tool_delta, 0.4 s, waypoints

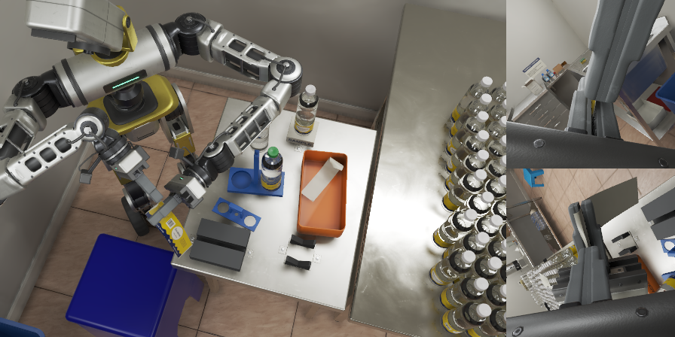R -217 1011 409, 57 64 -52, -48 77 43, 0. L -221 1034 363, -67 0 -74, -48 77 43, 2. Base. Camera 1393, 0 90 43, 100 0 0

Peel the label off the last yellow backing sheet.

R500500493500500500516 L500500500500500500499
